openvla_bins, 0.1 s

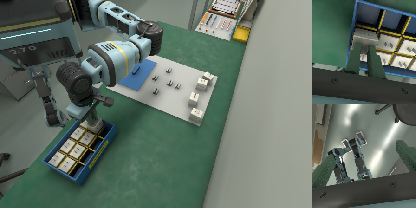R -697 -75 534, -5 59 81, -98 12 -15, 110. L -228 55 661, -5 59 81, -43 72 -55, 13. Base. Camera 682, 5 -59 -81

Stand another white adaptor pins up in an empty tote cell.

128 128 128 128 128 128 255 128 132 133 128 128 128 1 128 128 128
